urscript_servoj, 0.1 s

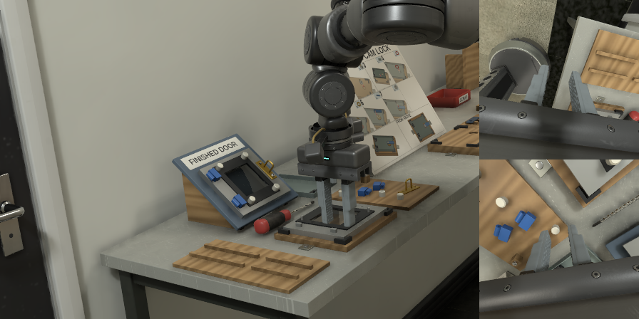R joints 107 19 -121 110 -61 7 -125, 487 -157 51, 1 0 -100, 84 54 1, 26. L joints 116 40 -119 118 -70 12 47, 469 283 119, 0 0 -100, 87 -49 0, 31. Torso joints 736. Base. Camera 395 1465 560, 18 -95 -27, -98 -16 -11
servoj([1.8679, 0.3304, -2.1144, 1.9143, -1.0622, 0.1153, -2.1743]) # right
rq_move(196) # right
servoj([2.0202, 0.6897, -2.0759, 2.0649, -1.2276, 0.2042, 0.8137]) # left
rq_move(184) # left
set_torso([0.736])
set_base([0.000, 0.000, 0.0000])

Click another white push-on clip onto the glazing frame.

servoj([1.8555, 0.3596, -2.1245, 1.9234, -1.0603, 0.1049, -2.1624]) # right
servoj([2.0199, 0.6909, -2.0765, 2.0645, -1.2274, 0.2034, 0.8121]) # left
set_base([0.000, 0.000, 0.0001])
